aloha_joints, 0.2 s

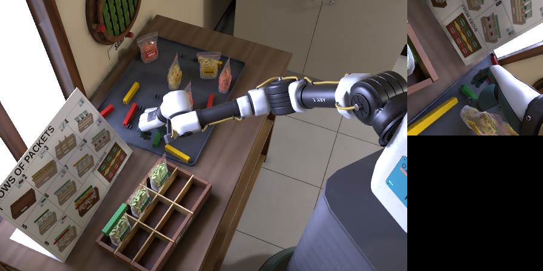R joints 3 47 71 26 -53 22, 379 -645 853, -19 -12 -98, 85 -52 -10, 33, tips 15 23 124, 24 70 125, 6 70 125, -10 40 66, -21 39 59. Torso joints 441. Base. Camera 623 180 2044, -27 -51 -82, -89 45 0
[0.046, 0.826, 1.233, 0.446, -0.931, 0.392, 0.34, 0.015, 0.023, 0.124, 0.024, 0.070, 0.125, 0.006, 0.070, 0.125, -0.010, 0.040, 0.066, -0.021, 0.039, 0.059, 0.441, 0.000, 0.000, 0.000]

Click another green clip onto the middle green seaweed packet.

[0.077, 0.785, 1.163, 0.418, -0.890, 0.360, 0.34, 0.015, 0.023, 0.124, 0.023, 0.070, 0.125, 0.006, 0.070, 0.124, -0.010, 0.040, 0.066, -0.021, 0.039, 0.059, 0.441, 0.000, 0.000, 0.000]
